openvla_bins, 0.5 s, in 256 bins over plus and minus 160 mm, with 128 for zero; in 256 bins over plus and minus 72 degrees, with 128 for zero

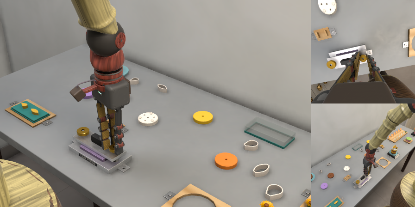R -101 96 1155, 2 86 51, 60 40 -70, 25. Base. Camera 737, -3 -86 -51

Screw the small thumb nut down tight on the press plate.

128 128 128 130 218 181 39 128 128 128
